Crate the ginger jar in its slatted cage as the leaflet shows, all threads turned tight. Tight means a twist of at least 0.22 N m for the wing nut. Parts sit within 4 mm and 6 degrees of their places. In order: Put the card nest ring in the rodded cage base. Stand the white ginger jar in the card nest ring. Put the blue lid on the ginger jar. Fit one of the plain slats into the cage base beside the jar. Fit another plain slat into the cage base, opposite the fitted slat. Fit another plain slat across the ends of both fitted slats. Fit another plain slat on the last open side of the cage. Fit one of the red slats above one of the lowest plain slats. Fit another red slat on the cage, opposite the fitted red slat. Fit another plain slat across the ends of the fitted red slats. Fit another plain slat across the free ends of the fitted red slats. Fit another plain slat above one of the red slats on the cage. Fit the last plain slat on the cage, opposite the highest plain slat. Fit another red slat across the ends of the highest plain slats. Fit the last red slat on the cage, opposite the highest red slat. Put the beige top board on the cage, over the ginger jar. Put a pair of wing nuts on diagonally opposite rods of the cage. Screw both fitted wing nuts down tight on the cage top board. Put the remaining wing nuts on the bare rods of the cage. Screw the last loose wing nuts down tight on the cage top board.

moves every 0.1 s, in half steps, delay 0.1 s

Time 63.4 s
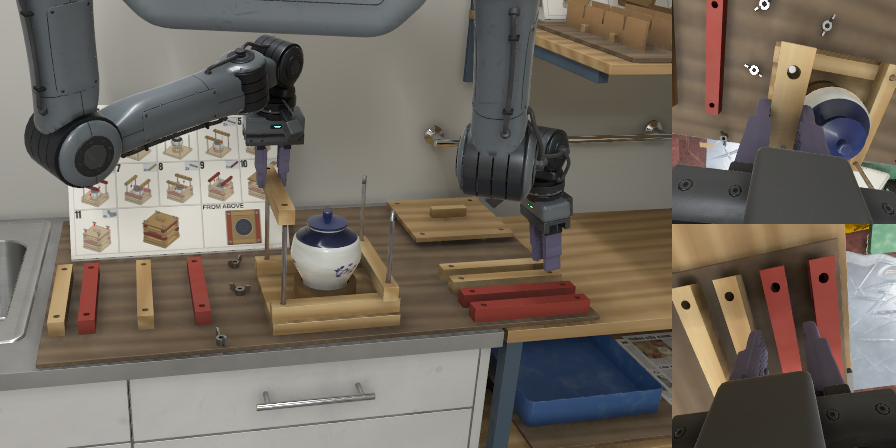C522 R599650577517598504523500403036e554577496 L476617574496598517597500524025e419577498

R501524503 L500544500
R499530502 L500568500
R499530502 L500584500
R501530503 L500590500499500497500
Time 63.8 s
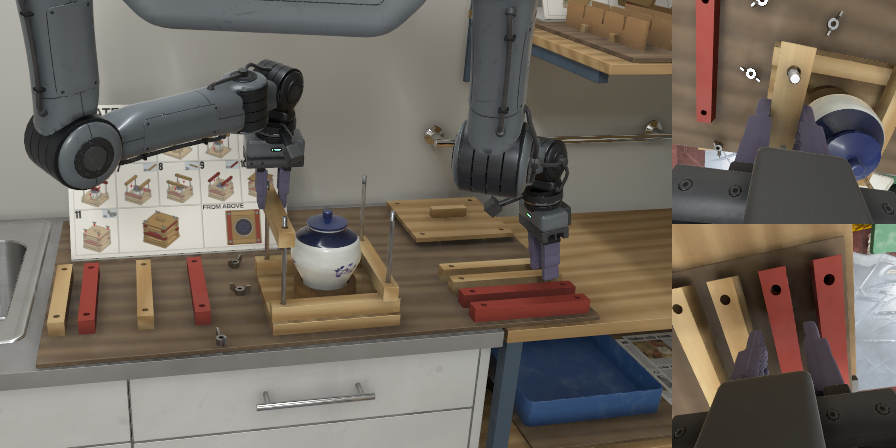C522 R599655577517598504523500403036e553577498 L476629574496598517597500524025e419578497

R501530503500498500500 L500588500500500496500
R500528500 L500576500
R498524499 L500564500501500498500
R499522502 L500546500501500498500
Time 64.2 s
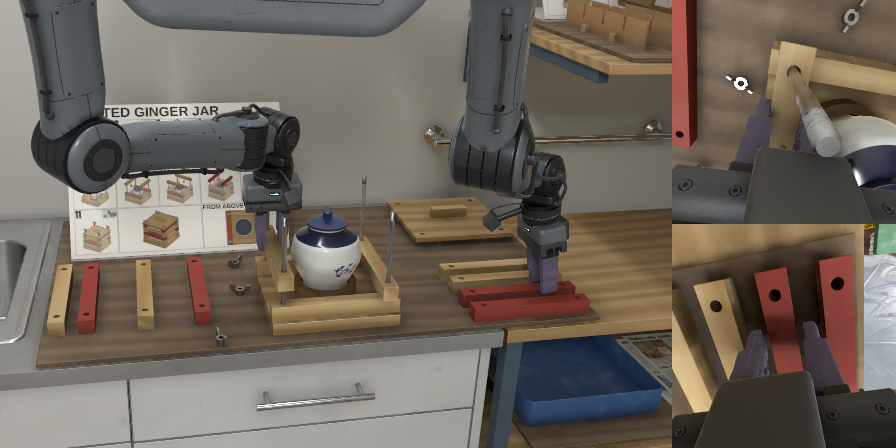C522 R599662577517598504524500403036e553576501 L476647574498599517597498524025e422578494

R499518502500500500464 L500530500501500498510e499500502
R500510500 L500516500501500498506
L500504500500500500500
hold
